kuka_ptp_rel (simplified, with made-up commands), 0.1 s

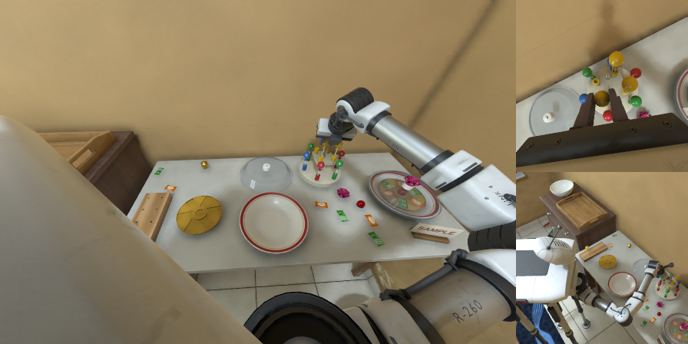R joints 43 100 -78 103 -97 73 41, 827 135 969, 49 23 -84, 40 -92 -2, 25. Torso joints 536. Base. Head 34 44. Camera 238 46 1331, 60 40 -69, 56 -83 0

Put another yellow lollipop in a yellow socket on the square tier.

PTP_REL {A1 -0.05, A2 -0.15, A3 -0.24, A4 0.10, A5 -0.25, A6 -0.17, A7 0.15}
GRIP(20.2)
